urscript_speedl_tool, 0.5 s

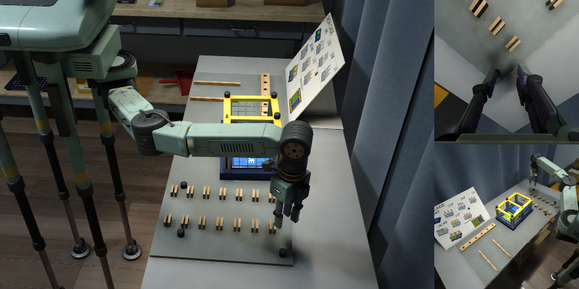R 171 839 757, 0 100 1, 76 0 65, 35. Base. Camera 1767, 0 62 78, 100 0 0

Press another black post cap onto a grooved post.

speedl(in_tool([-0.051, -0.048, 0.091, -0.01, 0.00, 0.00]), a=5)
rq_move(181)
set_base([0.000, 0.000, 0.000])
